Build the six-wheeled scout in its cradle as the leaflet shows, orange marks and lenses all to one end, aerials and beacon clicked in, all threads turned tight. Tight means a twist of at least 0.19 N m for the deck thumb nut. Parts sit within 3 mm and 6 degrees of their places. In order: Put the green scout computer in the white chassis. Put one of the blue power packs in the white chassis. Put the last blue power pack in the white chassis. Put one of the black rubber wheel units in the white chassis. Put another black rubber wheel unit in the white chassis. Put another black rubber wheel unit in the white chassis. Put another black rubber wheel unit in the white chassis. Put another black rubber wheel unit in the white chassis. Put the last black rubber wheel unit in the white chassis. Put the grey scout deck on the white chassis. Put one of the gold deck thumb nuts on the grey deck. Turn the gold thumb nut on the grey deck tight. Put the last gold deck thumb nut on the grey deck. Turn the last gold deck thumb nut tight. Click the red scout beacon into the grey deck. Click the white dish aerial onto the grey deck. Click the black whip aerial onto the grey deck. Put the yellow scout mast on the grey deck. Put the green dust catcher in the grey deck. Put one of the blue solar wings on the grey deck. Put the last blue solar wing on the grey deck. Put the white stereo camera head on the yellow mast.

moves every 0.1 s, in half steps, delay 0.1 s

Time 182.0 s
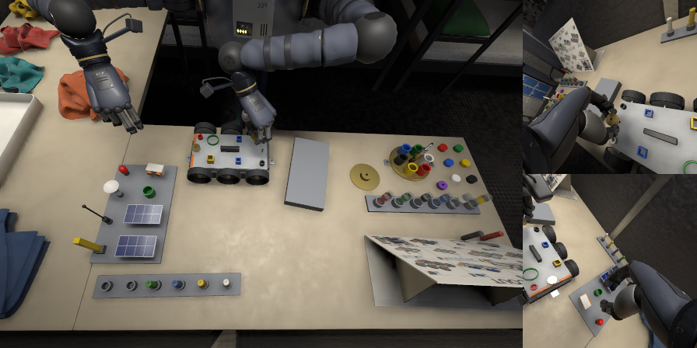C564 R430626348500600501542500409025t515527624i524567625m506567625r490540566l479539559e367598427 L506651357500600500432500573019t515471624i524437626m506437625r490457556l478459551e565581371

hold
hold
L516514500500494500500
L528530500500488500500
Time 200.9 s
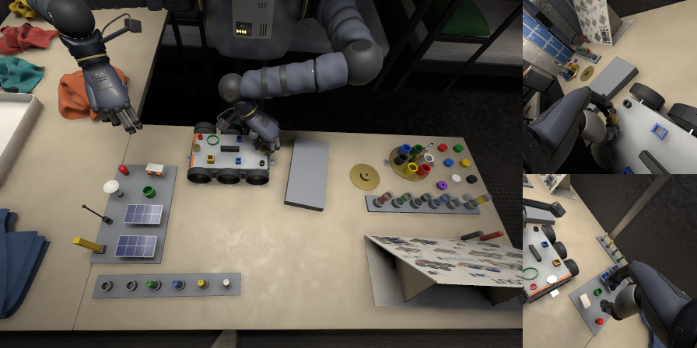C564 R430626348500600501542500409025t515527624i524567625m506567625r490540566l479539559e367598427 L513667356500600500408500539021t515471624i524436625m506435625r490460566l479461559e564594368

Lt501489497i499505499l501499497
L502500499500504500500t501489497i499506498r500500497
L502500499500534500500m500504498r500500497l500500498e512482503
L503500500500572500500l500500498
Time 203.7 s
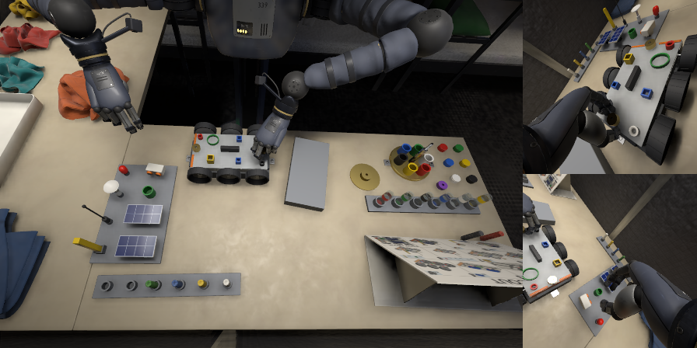C564 R430626348500600501542500409025t515527624i524567625m506567625r490540566l479539559e367597427 L513667356500600501543500590032t515477624i524430625m506430625r490460559l478460554e598585379

L497500503500402500500r500499505l501501504
L498500501499402498500e410516462
L501502502500402497500r500499503e407510467
L501502502500404497500r500500502l500500502e410506474
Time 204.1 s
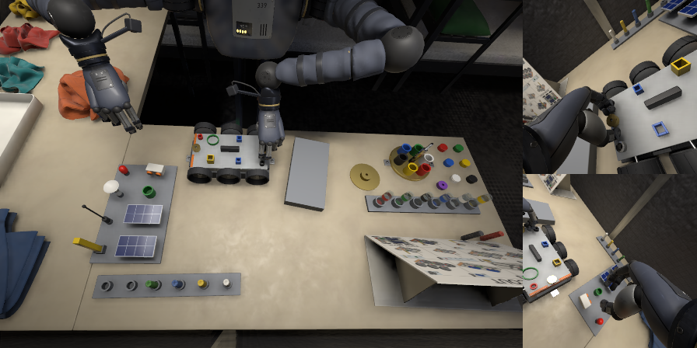C564 R430626348500600501542500409025t515527624i524567625m506567625r490540566l479539559e367598427 L513667356499600500470500595032t515477624i524430625m506430625r490459564l479461558e580588372

L498500501502404499500t500498500i500501501m500501501r500501502
L498500501502402499500t500495500i500504501m500504501e432528485
L500502500502404499500t500495500i500505500e446522490
L500502500502432499500t500498500i500503500m500502500e458508495
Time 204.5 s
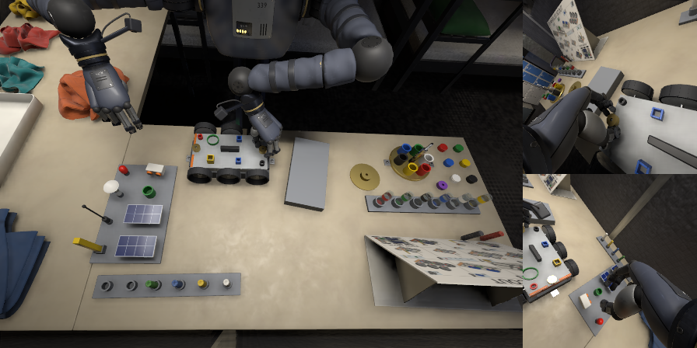C564 R430626348500600501542500409025t515527624i524567625m506567625r490540566l479539559e367598427 L513667356499600500419500558027t515474624i524432626m506433626r490460566l479461560e569592369

L501500502500472500500t500495499i499504499m500503499l500500499
L501498502t500491498i499506499m500505498r500500497l500500497
L501498502500500500500t501488497i499507498m500506498l501500497
L500500500r500500497
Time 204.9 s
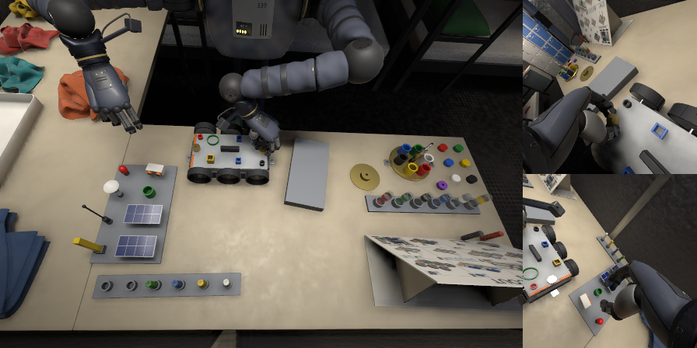C564 R430626348501600501542500409025t515527624i524567625m506567625r490540566l479539559e367598427 L513667356499600500408500540020t515471624i524436625m506436625r490460564l478461558e564593368

L500500500500502500500t501489497r500500497l501499497
L500500500500530500500
L502500499500568500500r500500497
L502498499500592500500r500500497l500500498e549468510
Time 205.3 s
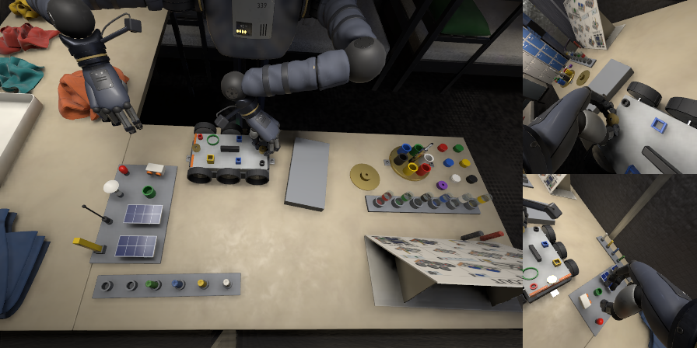C564 R430626348501600501542500409025t515527624i524567625m506567625r490540566l479539559e367598427 L513667356500600500416500554019t516470624i524437625m506436625r490460561l479460555e565592369

L502498499500598500500t500492498i500504499m500503499l500500498
L502500499500596500500t500493498r500499497l500500498e566468519
L500500500498596501500t499491498l500499498
L500498500498598501500t500490497i499504499m500503499e583478531
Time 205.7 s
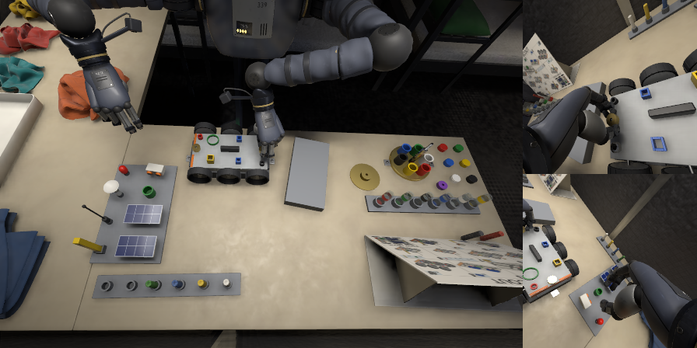C564 R430626348501600501542500409025t515527624i524567625m506567625r490540566l479539559e367598427 L513667356500600500482500598019t516471624i524437625m506437625r490459557l479460552e581585373

L500498500500598500500r499499499
L500500500500598500500l500499499e580482539
L500500500501596502500t500489498i499505499m500504499r499498499
L500500500501592502500e539464533
